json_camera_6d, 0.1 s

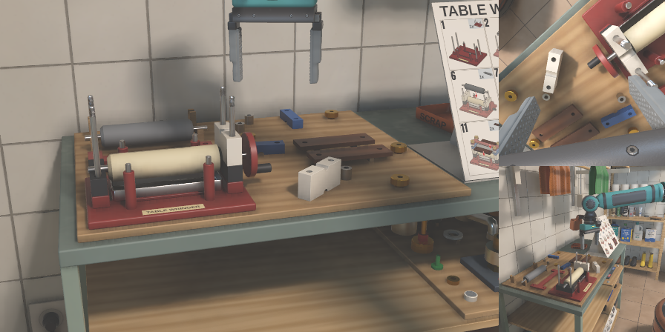R 37 -131 911, 2 94 34, -98 -4 18, 98. Camera 1149, -1 -94 -35
{"arm": {"position": [0.037, -0.131, 0.911], "rotation": [-0.186, 0.337, -0.923, -0.982, -0.045, 0.182], "gripper": 0.098}}

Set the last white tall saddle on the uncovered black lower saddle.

{"arm": {"position": [0.051, -0.117, 0.916], "rotation": [0.031, 0.341, -0.940, -0.999, 0.033, -0.021], "gripper": 0.098}}
